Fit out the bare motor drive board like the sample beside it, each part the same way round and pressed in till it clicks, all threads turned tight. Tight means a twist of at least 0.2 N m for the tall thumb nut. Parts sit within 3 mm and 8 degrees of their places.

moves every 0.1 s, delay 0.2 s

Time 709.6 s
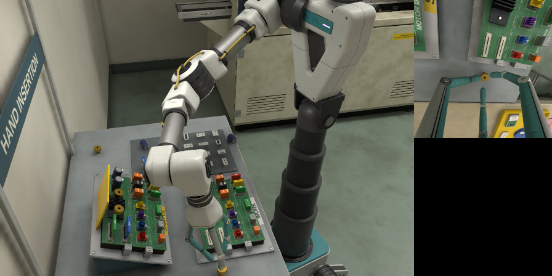C538 R503708395517598493598482489031t500487699i523513700m477513699e489634490

R507497498501474509500
R506497498501476508500
R506498498502478507500
R505498498502480506500
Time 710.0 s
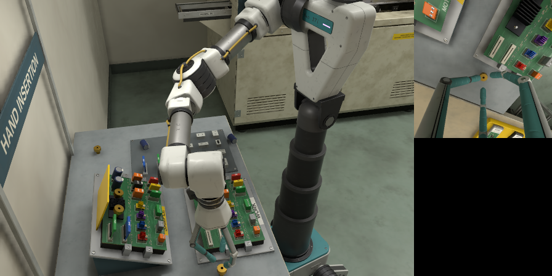C538 R505707395508600497598493520031t500487699i523513700m477513699e490630486

R504505499502485504500
R503511499501489503500
R503511500
hold
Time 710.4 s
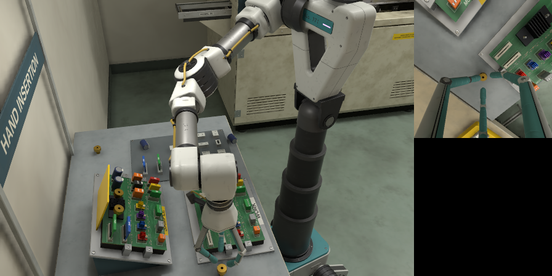C538 R505707394502600499591499542031t500487699i523513700m477513699e491628483

hold
hold
hold
Rt500494500i498499500m502499500
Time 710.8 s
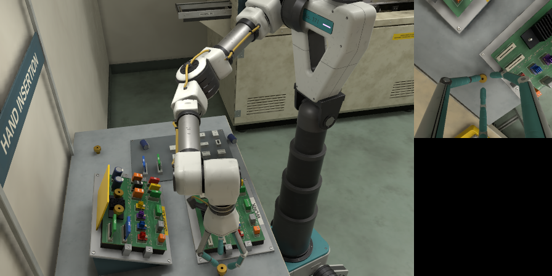C538 R506710394500600500588500547031t500487699i523513700m477513699e492629483

hold
Rt500494500
Rt500493500i499500500
hold
hold
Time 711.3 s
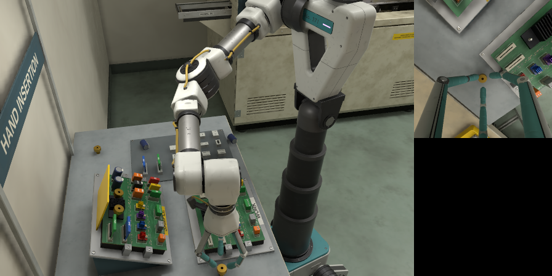C538 R506710394500600500588500547033t500481699i521512700m479513699e492629483

hold
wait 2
R502504499
R503509498
R504514497500499500500
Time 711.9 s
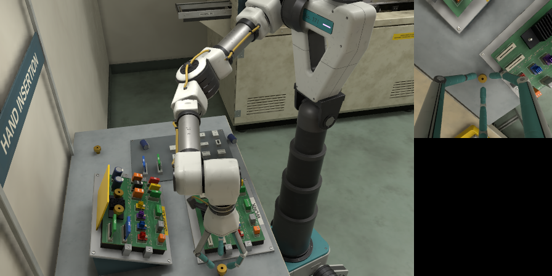C538 R506710394500600500589500547036t500475699i521512700m479512699e492629483

R503515497
R502513498
R502510499
R502506500
